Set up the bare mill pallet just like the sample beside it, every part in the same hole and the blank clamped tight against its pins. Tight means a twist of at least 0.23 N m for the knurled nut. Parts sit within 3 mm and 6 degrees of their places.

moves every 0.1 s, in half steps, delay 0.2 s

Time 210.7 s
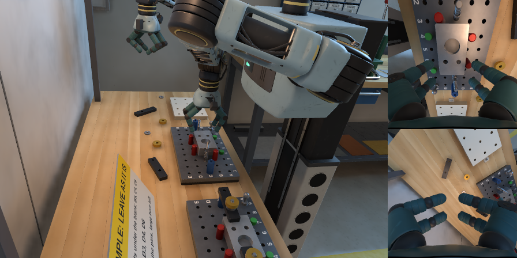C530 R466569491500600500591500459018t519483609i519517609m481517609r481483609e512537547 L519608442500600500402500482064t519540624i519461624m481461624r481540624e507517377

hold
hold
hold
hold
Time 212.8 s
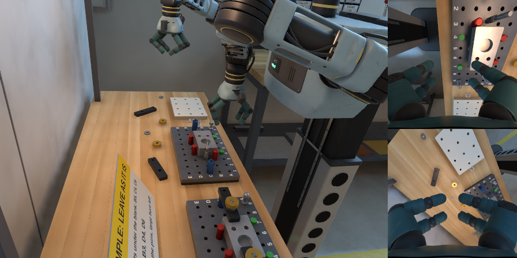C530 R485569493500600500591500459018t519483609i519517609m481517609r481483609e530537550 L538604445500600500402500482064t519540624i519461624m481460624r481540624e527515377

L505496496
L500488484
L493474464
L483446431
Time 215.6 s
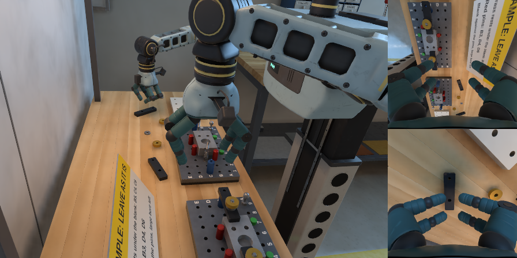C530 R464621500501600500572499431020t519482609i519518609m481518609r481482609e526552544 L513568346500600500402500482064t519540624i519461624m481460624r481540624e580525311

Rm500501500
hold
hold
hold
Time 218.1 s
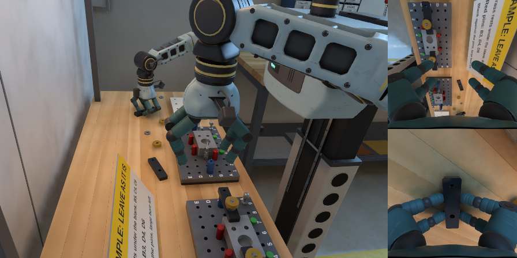C530 R463633501500600500571500429022t519481609i519519609m481519610r481481610e524555542 L513568346500600500402500482064t519540624i519461624m481460624r481540624e580525311

R501496502i500488492
R501490502
R503478500
R503466500
R503458500
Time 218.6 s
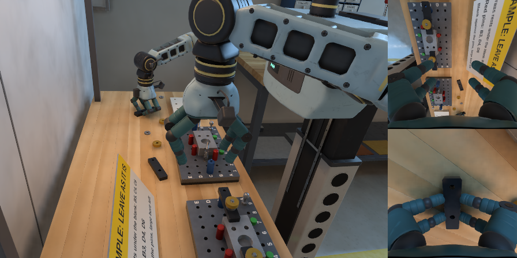C530 R463633501500600500571500429019t519482608i519518608m481517608r481482608e524555542 L513568346500600500402500482064t519540624i519461624m481460624r481540624e580525311

R503458500
R503468500
hold
hold
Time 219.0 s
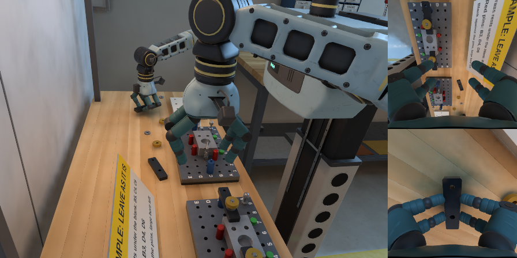C530 R463628501500600500571500429019t519482608i519518608m481517608r481482608e525553543 L513568346500600500402500482064t519540624i519461624m481460624r481540624e580525311

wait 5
R502496499
hold
hold
R511488491500494500500
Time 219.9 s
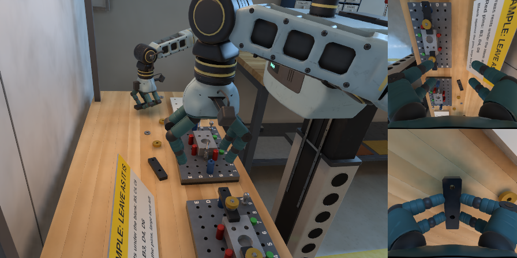C530 R463626501500600500571500429019t519482608i519518608m481517608r481482608e525553543 L513568346500600500402500482064t519540624i519461624m481460624r481540624e580525311

R524476479500488500500
R548452461500476500500
R573430440500464500500
R595412421500450500500
R612408406500440500500
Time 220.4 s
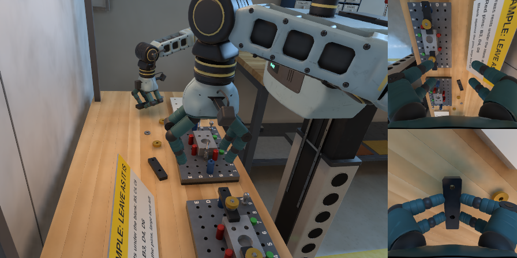C530 R467622497500600500576500435019t519482608i519518608m481517608r481482608e526551545 L513568346500600500402500482064t519540624i519461624m481460624r481540624e580525311

R622420400502436499500
R626440398502434499500
R627464396500432497500
R626480395500432497500e460510463
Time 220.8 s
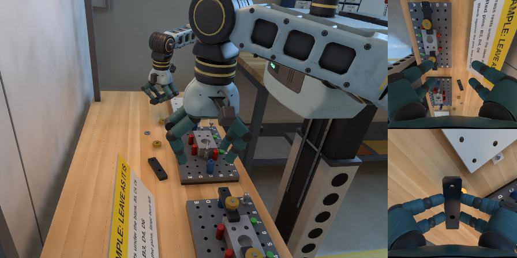C530 R481610485499600500590501456019t519482608i519518608m481517608r481482608e527549546 L513568346500600500402500482064t519540624i519461624m481460624r481540624e580525311

R624492399500434497500
R618496404500438497500
R601498418499448498500
R580498437499458498500
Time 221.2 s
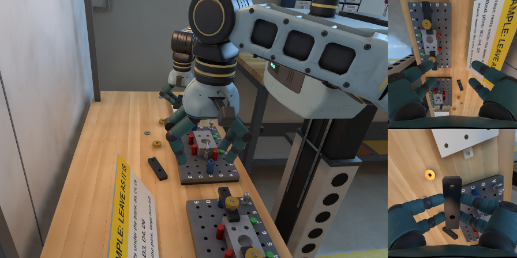C530 R500606469499600501600501491019t519482608i519518608m481517608r481482608e522550542 L513568346500600500402500482064t519540624i519461624m481460624r481540624e580525311

R553500460499472498500
R531504478
R513510491
R506514498
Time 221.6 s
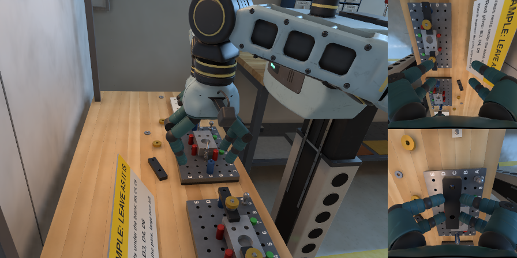C530 R514606457499600501599500517019t519482608i519518608m481517608r481482608e516553533 L513569346500600500402500482064t519540624i519461624m481460624r481540624e580525311

R503512500
hold
hold
hold
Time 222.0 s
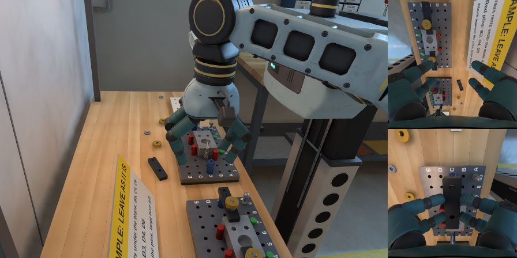C530 R515608456500600500598500518019t519482608i519518608m481517608r481482608e516554532 L513568346500600500402500482064t519540624i519461624m481460624r481540624e580525311

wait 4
R501500502
hold
hold
R503498503
hold
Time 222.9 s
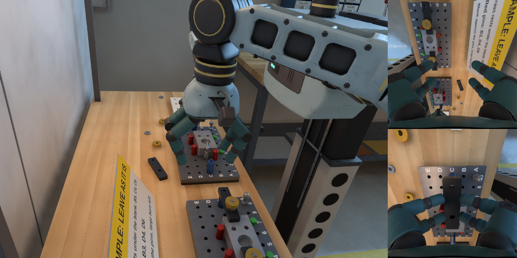C530 R515608456500600500598500518019t519482608i519518608m481517608r481482608e516555533 L513568346500600500402500482064t519540624i519461624m481460624r481540624e580525311

hold
R501498502
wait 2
R502500499
R502504496500498500500
R502506493
R502506493
R502504493
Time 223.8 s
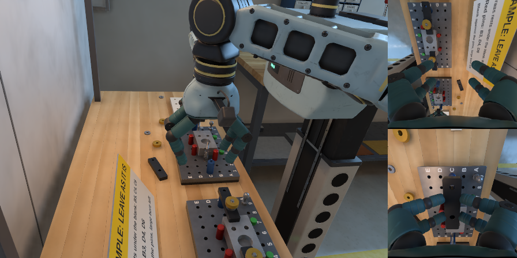C530 R515609456500600500598500519019t519482608i519518608m481517608r481482608e516555532 L513568346500600500402500482064t519540624i519461624m481460624r481540624e580525311

R503504495
R503504497
R503506500
R503504503
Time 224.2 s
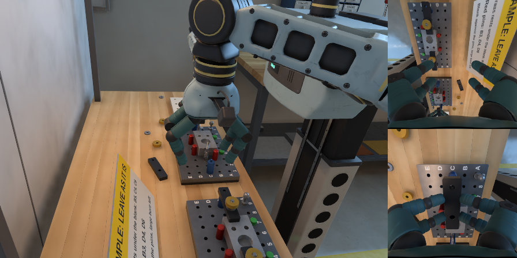C530 R515610455500600500598500519019t519482608i519518608m481517608r481482608e515555531 L513568346500600500402500482064t519540624i519461624m481460624r481540624e580525311

hold
hold
hold
R501504502
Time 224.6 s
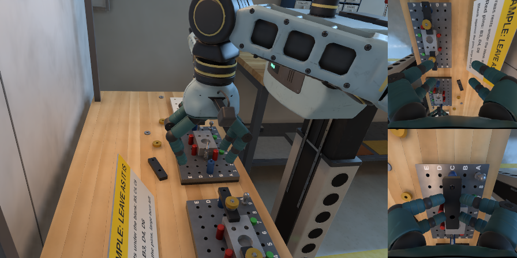C530 R515611455500600500598500519019t519482608i519518608m481517608r481482608e515556531 L513568346500600500402500482064t519540624i519461624m481460624r481540624e580525311

R501512502
R501524502
R503532500
R503532500
R501526502
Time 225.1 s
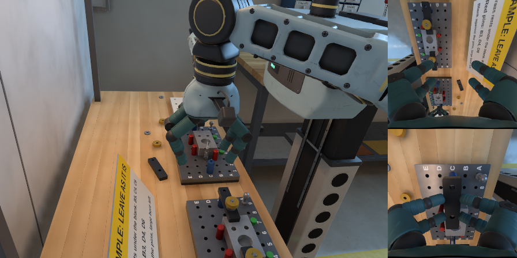C530 R515613455500600500598500519019t519482608i519518608m481517608r481482608e516557531 L513568346500600500402500482064t519540624i519461624m481460624r481540624e580525311

hold
R503506503
hold
hold
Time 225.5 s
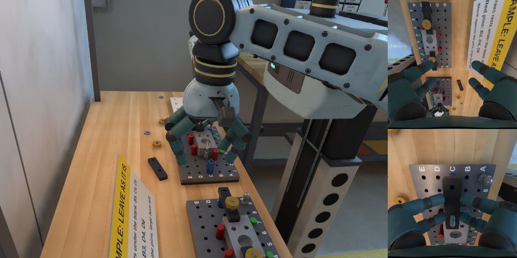C530 R515617455500600500598500519019t519482608i519518608m481517608r481482608e516558531 L513568346500600500402500482064t519540624i519461624m481460624r481540624e580525311

hold
R501500502
R501502502t500507496
hold
R503504500t500505498i500491495m500491495r500509495
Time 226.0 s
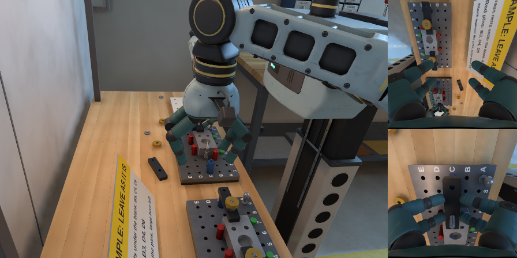C530 R515618455500600500598500519019t519482608i519518608m481517608r481482608e516559531 L513568346500600500402500482064t519540624i519461624m481460624r481540624e580525311

Rt500502499i500497498m500497498r500503498
R503502500t500499500i500501500m500501500r500499500
R501500502t500497500i500503500m500503500r500497500
Rt500496500i500504500m500504500r500496500
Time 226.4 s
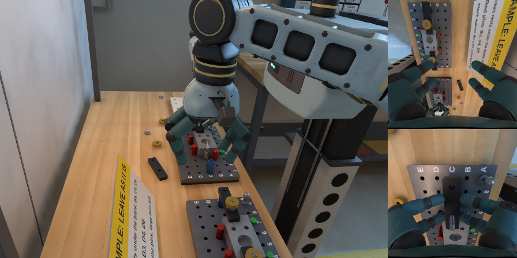C530 R515618455500600500598500519022t519481608i519519608m481519609r481481608e516559531 L513568346500600500402500482064t519540624i519461624m481460624r481540624e580525311

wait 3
Rt500499500i500501500m500501500
R501498502
R501488502
R501474502r500499501
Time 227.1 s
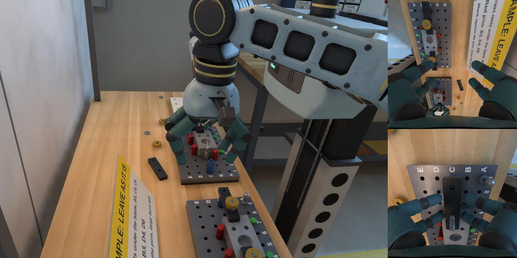C530 R515618455500600500598500519030t519477609i519523609m481523609r481477609e516559531 L513568346500600500402500482064t519540624i519461624m481460624r481540624e580525311

R500452497
R496434493500498500500t500499501i500502501m500502501r500498501
R483430475500494500500
R465440453500490500500e463478450
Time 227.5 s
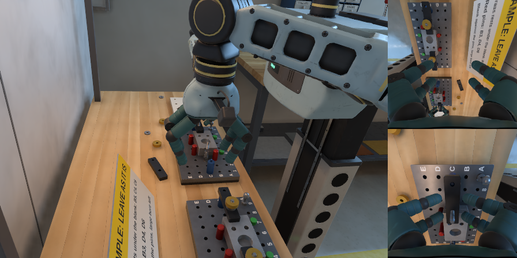C530 R515613455500600500598500519031t519476609i519523609m481523609r481476609e515557531 L513568346500600500402500482064t519540624i519461624m481460624r481540624e580525311

R444464422500482500500e451484418
R423486395500478500500
R412514376500474500500
R405538365498472501500
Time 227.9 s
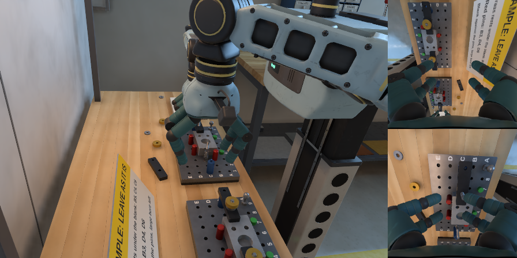C530 R509606447500600500597500525033t519476609i519525609m481525609r481475609e511555525 L513568346500600500402500482064t519540624i519461624m481460624r481540624e580525311

R405564365498470501500
R410582374497472503500
R424592396498476504500
R442590423497482505500
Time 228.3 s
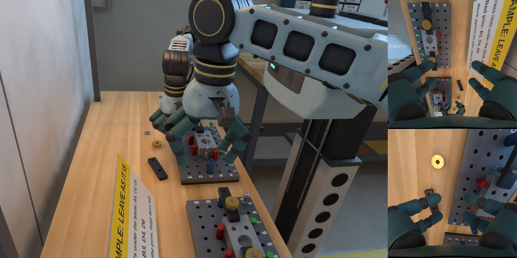C530 R493613424502600501591498541033t519476610i519525609m481525609r481475610e504557499 L513569346500600500402500482064t519540624i519461624m481460624r481540624e580525311

R465574453
R480554477
R493532492
hold
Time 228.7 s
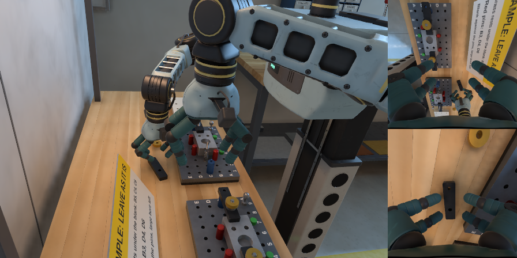C530 R485625414501600501588499548033t519476610i519525609m481525610r481475610e505560487 L513569346500600500402500482064t519540624i519461624m481460624r481540624e580525311

hold
hold
hold
hold
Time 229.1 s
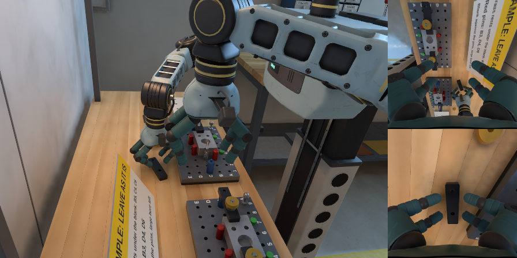C530 R485628413500600500588500548033t519476610i519525609m481525610r481475610e505561486 L513569346500600500402500482064t519540624i519461624m481460624r481540624e580525311

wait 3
R503504503
R503510503
R503520503
R503526503
R503528503
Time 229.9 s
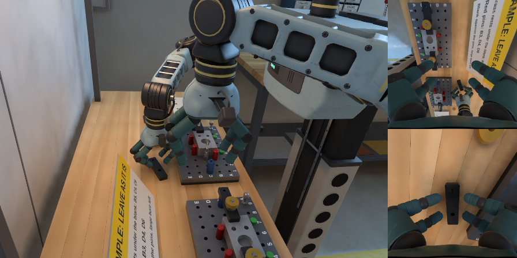C530 R485628413500600500588500548033t519476610i519525609m481525609r481475610e505562486 L513569346500600500402500482064t519540624i519461624m481460624r481540624e580525311

R503522503
R500514503
hold
hold
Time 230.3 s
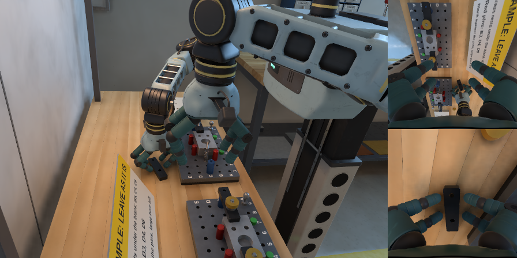C530 R485633413500600500588500548033t519476610i519525609m481525610r481475610e506563486 L513569346500600500402500482064t519540624i519461624m481460624r481540624e580525311

Rt500504500i500495500m500495500r500505500
hold
Rt500505500r500505500
Rt500505500i500495500m500495500r500505500
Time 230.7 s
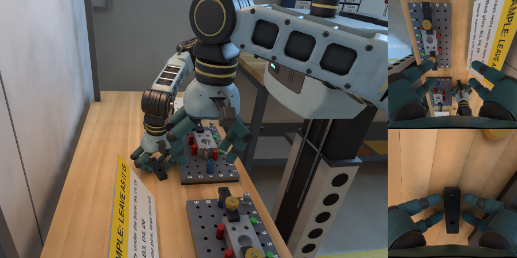C530 R485633413500600500588500548027t519479609i519522609m481522609r481478609e506563486 L513569346500600500402500482064t519540624i519461624m481460624r481540624e580525311

Rt500505500i500495500m500495500r500505500
Rt500501499i500499499m500499499r500501499
Rt500503497i500495496m500495496r500505496
Rt500506495i500490493m500490493r500510493
Rt500509494i500487491m500487491r500513491
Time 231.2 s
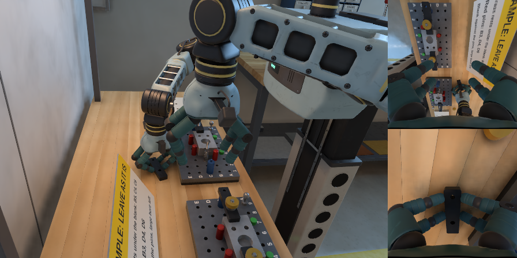C530 R485633413500600500588500548022t519482609i519519609m481519609r481481609e506564486 L513569346500600500402500482064t519540624i519461624m481460624r481540624e580525311

R503494503t500508495m500488492r500512492
R503490503i500488493
R501476502
R501466502
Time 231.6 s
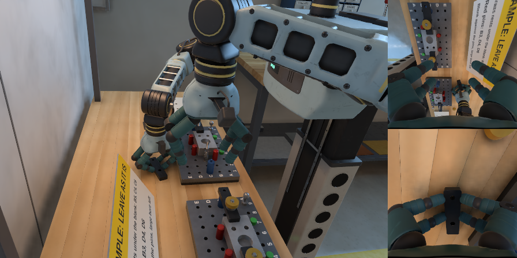C530 R485633413500600500588500548019t519483608i519518608m481518608r481483608e506564486 L513569346500600500402500482064t519540624i519461624m481460624r481540624e580525311

R501458502
R501458502
R504468502
hold
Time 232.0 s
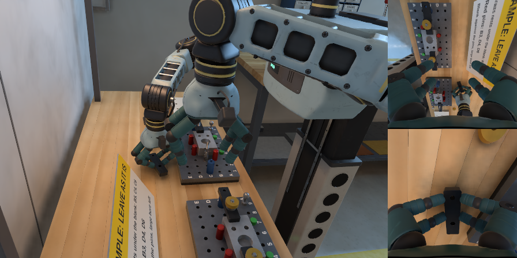C530 R485629413500600500588500548019t519483608i519518608m481518608r481483608e506562487 L513569346500600500402500482064t519540624i519461624m481460624r481540624e580525311

hold
hold
hold
R507488502500488500500
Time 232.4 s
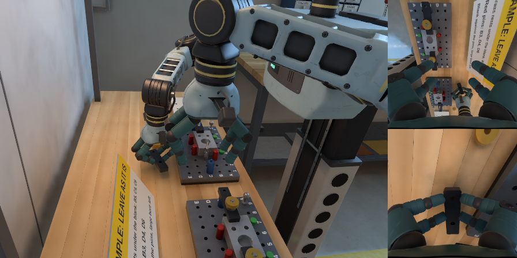C530 R485626413500600500588500548019t519483608i519518608m481518608r481483608e505561487 L513569346500600500402500482064t519540624i519461624m481460624r481540624e580525311

R514474501500474500500
R526450499500446500500
R540428497500422500500
R553412497500396500500
R563408496502378499500
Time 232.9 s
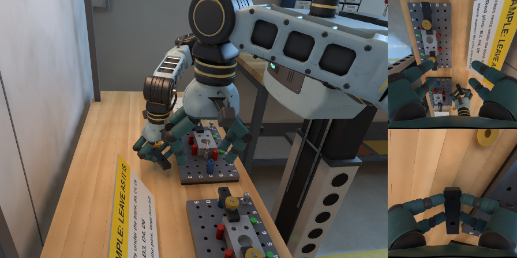C530 R487621413500600500579500562019t519483608i519518608m481518608r481483608e504558488 L513569346500600500402500482064t519540624i519461624m481460624r481540624e580525311

R567420495502366499500
R569440494502360499500
R570464495502358499500
R570482495500358497500
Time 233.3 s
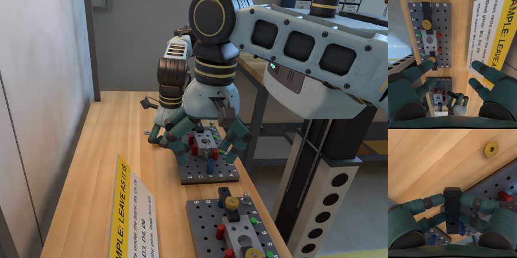C530 R495610412499600500535500594019t519483608i519518608m481518608r481483608e502552489 L513569346500600500402500482064t519540624i519461624m481460624r481540624e580525311

R570492495500358497500
R570496495500360497500
R570498495500360500500
R570498495500360500500
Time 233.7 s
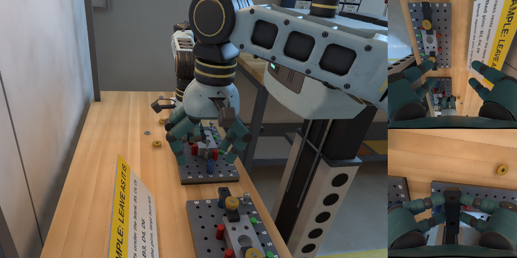C530 R507606411500600500452500588019t519483608i519518608m481518608r481483608e502549487 L513569346500600500402500482064t519540624i519461624m481460624r481540624e580525311

R567498495500364500500
R564498495502370499500
R556498497502388499500
R546498498502412499500
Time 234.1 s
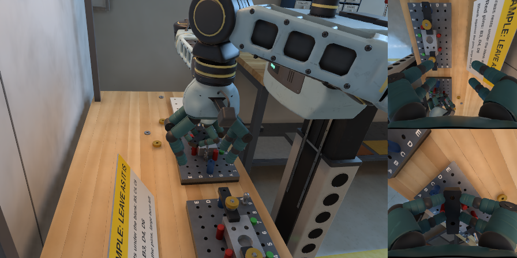C530 R517605410499600500405499531019t519483608i519518608m481518608r481483608e502547484 L513569346500600500402500482064t519540624i519461624m481460624r481540624e580525311

R528500499499442498500
R517504501499468498500
R508510503
R505514503
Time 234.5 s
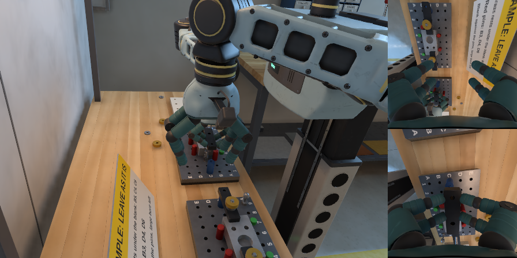C530 R523606409499600500401499488019t519483608i519518608m481518608r481483608e502547482 L513569346500600500402500482064t519540624i519461624m481460624r481540624e580525311

R503512503
hold
R501502502500500500500
hold
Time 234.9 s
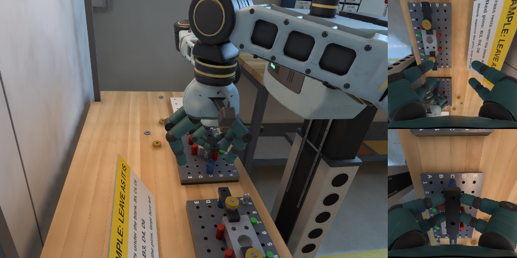C530 R524608409500600500402500482019t519483608i519518608m481518608r481483608e502548482 L513569346500600500402500482064t519540624i519461624m481460624r481540624e580525311

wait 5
R501500504
R501502507
R501504510
R499506511
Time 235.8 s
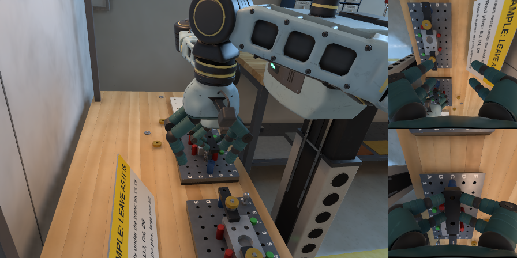C530 R524608409500600500402500482019t519483608i519518608m481518608r481483608e502548483 L513569346500600500402500482064t519540624i519461624m481460624r481540624e580525311

R499506511
hold
R501504504
R503506503
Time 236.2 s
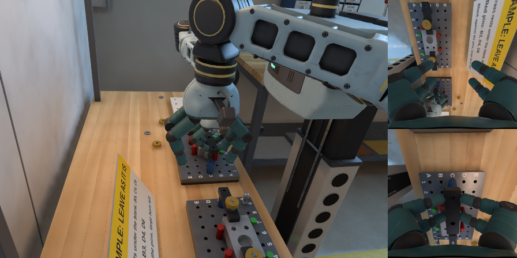C530 R524609410500600500402500482019t519483608i519518608m481518608r481483608e502548484 L513569346500600500402500482064t519540624i519461624m481460624r481540624e580525311

hold
hold
hold
R501498502
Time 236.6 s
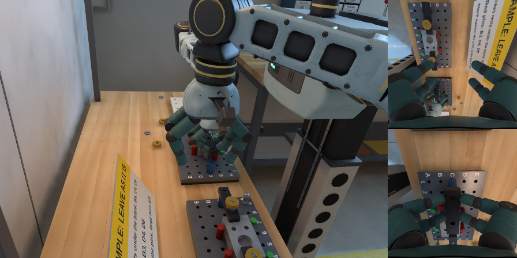C530 R524610410500600500402500482019t519483608i519518608m481518608r481483608e502549484 L513569346500600500402500482064t519540624i519461624m481460624r481540624e580525311

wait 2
R501504502
R501510502
R503524503
R501532502
R500532503
